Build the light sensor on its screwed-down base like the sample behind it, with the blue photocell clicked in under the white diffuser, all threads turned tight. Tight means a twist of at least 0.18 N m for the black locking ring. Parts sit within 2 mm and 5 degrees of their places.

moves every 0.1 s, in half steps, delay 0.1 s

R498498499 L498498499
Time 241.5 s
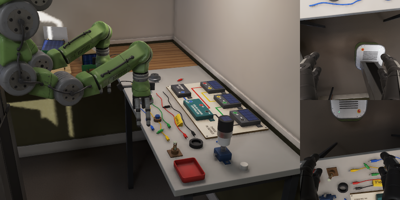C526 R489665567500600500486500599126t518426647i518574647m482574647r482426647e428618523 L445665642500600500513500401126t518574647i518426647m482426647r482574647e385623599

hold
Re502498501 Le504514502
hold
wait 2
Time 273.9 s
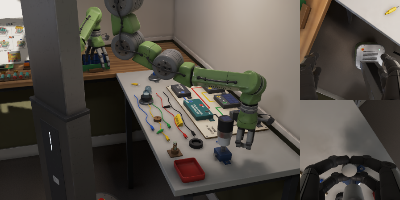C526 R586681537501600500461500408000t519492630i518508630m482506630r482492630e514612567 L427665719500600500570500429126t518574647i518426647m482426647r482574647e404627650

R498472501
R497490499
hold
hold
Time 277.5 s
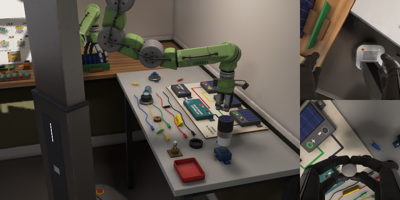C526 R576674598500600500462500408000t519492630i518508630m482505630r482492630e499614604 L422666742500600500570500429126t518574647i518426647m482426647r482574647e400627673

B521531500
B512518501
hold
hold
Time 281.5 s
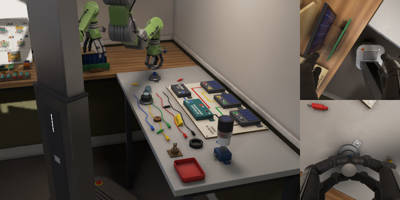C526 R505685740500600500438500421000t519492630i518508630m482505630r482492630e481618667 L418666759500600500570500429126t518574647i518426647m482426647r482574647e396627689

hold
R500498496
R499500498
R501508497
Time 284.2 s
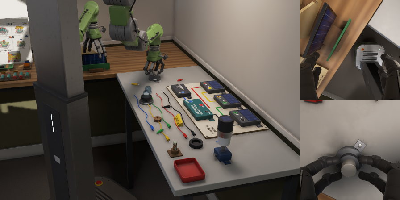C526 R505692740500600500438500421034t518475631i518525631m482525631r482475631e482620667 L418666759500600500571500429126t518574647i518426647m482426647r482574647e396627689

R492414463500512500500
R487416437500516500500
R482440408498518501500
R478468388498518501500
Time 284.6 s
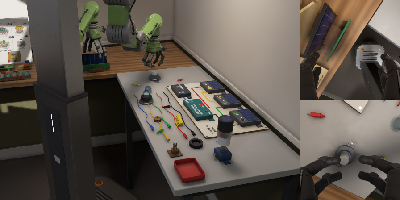C526 R504676734500600501432501426034t518475631i518525631m482525631r482476631e479620659 L418666759500600500571500429126t518574647i518426647m482426647r482574647e396627689

R476488380498518501500e469506397 Le501502502
R477502381496516502500
R480514391496514500500
R482532408497510499500
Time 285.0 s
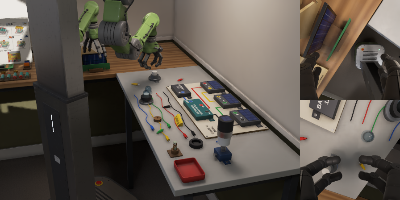C526 R499671710500600502424501435034t518475631i518525631m482525631r482476631e473622638 L418665758500600500571500429126t518574647i518426647m482426647r482574647e396627689

R486552429
R490562451
R494560471498500501500
R497542486
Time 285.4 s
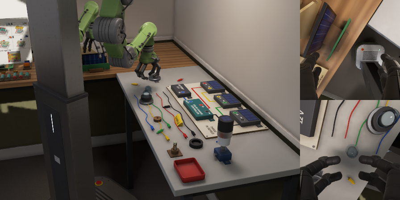C526 R496681695501600501421501439034t518475631i518525631m482525631r482476631e467625623 L418665758500600500571500429126t518574647i518426647m482426647r482574647e396627689

R499520494
R499504498
hold
hold
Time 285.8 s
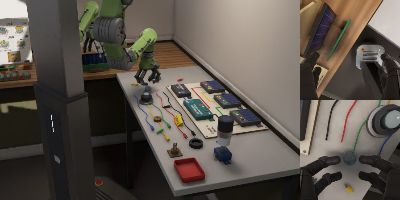C526 R496687693500600500421500439034t518475631i518525631m482525631r482476631e467627622 L418665759500600500571500429126t518574647i518426647m482426647r482574647e396627689

R500516500
R500532500
R501538497
R499536498
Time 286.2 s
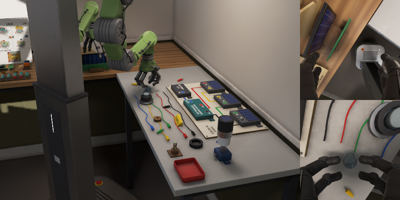C526 R496691693500600500421500439034t518475631i518525631m482525631r482476631e467628622 L418665759500600500571500429126t518574647i518426647m482426647r482574647e396627689

R499536498
R499530498
R499518498
R499506498
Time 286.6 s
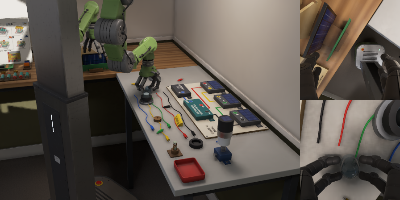C526 R496698693500600500421500439034t518475631i518525631m482525631r482476631e467630622 L418665759500600500571500429126t518574647i518426647m482426647r482574647e396627689

hold
hold
Rt500505500i500495500m500495500r500505500
hold
Ri500495500m500495500r500505500
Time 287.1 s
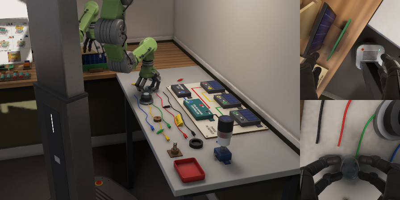C526 R496698693500600500421500439029t518478631i518523631m482523631r482478631e467630622 L418665759500600500571500429126t518574647i518426647m482426647r482574647e396627689

Rt500503500i500495500m500495500r500505500
Ri500495500m500495500r500505500
Rt500503500i500495500m500495500r500505500
Rt500503500i500495500m500495500r500505500
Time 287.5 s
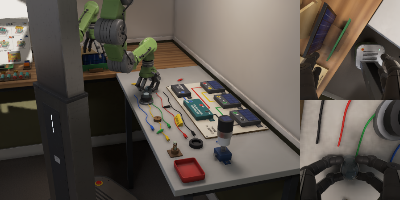C526 R496698693500600500421500439019t518481631i518517631m482517631r482483631e467630622 L418665759500600500571500429126t518574647i518426647m482426647r482574647e396627689

Rt500504500i500500499m500499500r500500499
Rt500500499i500497498m500498498r500503498
Rt500502497i500493496m500494496r500507496
Rt500504496i500490495m500491495r500509495
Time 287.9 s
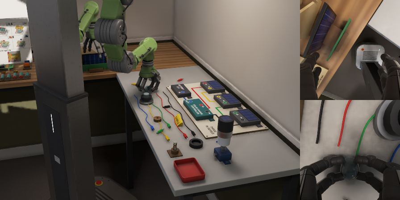C526 R496698693500600500421500439018t518483631i518516631m482516631r482484631e467630622 L418665759500600500571500429126t518574647i518426647m482426647r482574647e396627689

hold
R499488498t500505498
R499470498
R499456498m500493497
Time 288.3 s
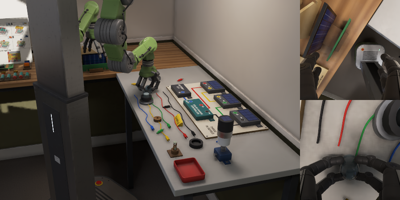C526 R496697693500600500421500439018t518482630i518516631m482515630r482484631e467630622 L418665759500600500571500429126t518574647i518426647m482426647r482574647e396627689

R500448500
R499458498
R500478500
hold
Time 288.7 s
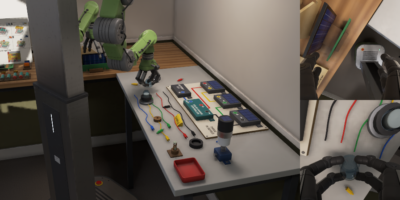C526 R496688693500600500421501439018t518482630i518516631m482515630r482484631e467628622 L418665759500600500571500429126t518574647i518426647m482426647r482574647e396627689

hold
R499500498
hold
R500496500
R501474511500502500500
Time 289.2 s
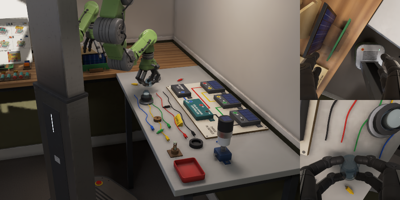C526 R496688693500600500421500439018t518482630i518516631m482515630r482484631e467628622 L418665759500600500571500429126t518574647i518426647m482426647r482574647e396627689

R500450527500504500500
R487442554500506500500
R475448578500506500500
R476468602500506500500
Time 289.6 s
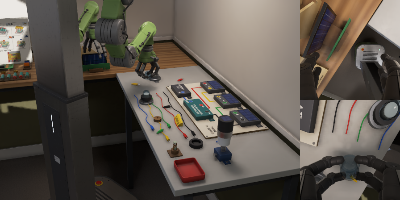C526 R495678702500600500419500441018t518482630i518516631m482515630r482484631e469626627 L418665758500600500571500429126t518574647i518426647m482426647r482574647e396627689

R490488616500506500500
R514498619501506502500
R538500613501506502500
R556510595503506501500
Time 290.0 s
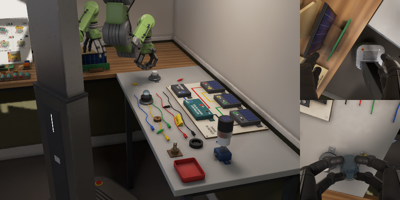C526 R495676726500600499417499445018t518482630i518516631m482515630r482484631e474623649 L418665759500600500570500429126t518574647i518426647m482426647r482574647e396627689

R563522573502506499500
R545536547
R523542527
R509530509
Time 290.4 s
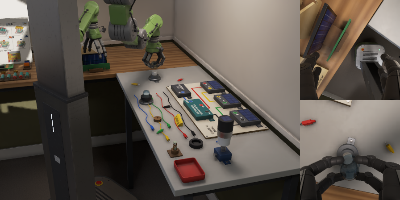C526 R505681740500600498415499447018t518482630i518516631m482515630r482484631e481618667 L418666759500600500571500429126t518574647i518426647m482426647r482574647e396627689

hold
R501500497
hold
hold
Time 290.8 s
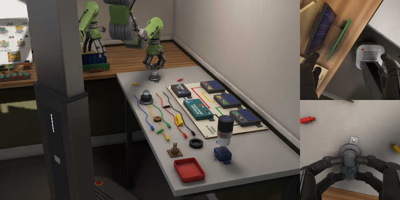C526 R505684741500600499415500447018t518482630i518516631m482515630r482484631e482618668 L418665759500600500571500429126t518574647i518426647m482426647r482574647e396627689

hold
R501500497
R503500496
R501500497
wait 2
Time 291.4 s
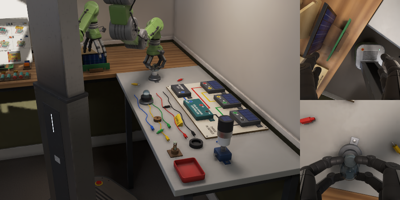C526 R506684741500600500415500447018t518482631i518516631m482515630r482484631e482618668 L418665759500600500571500429126t518574647i518426647m482426647r482574647e396627689

hold
R499506498
R498514496
R498518496
R498518496
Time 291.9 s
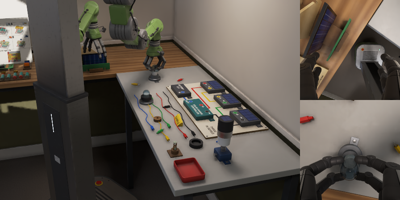C526 R506686741500600499415500447018t518482631i518516631m482515630r482484631e482619668 L418666759500600500571500429126t518574647i518426647m482426647r482574647e396627689

R499522498
R499526498
R501516497
R499504498503500501500
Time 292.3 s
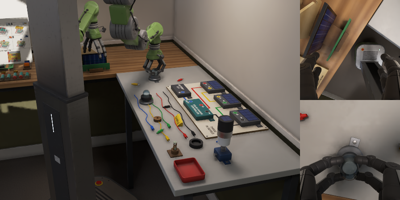C526 R505691741500600499415500447018t518482631i518516631m482515630r482484631e482619668 L418665759500600500571500429126t518574647i518426647m482426647r482574647e396627689

hold
hold
Rm500494498r500509497
Rt500499503i500497503m500500504r500502503
Rt500481515i500517515m500520516r500482515
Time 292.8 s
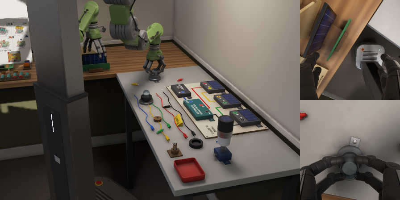C526 R505691741500600500415500447018t518482630i518516631m482515630r482484631e482620668 L418665759500600500571500429126t518574647i518426647m482426647r482574647e396627689

Rt500461518i500543518m500545518r500456518
Rt500453512i500555511m500555511r500445511
Rt500464502m500540501
Rm500520497r500480497
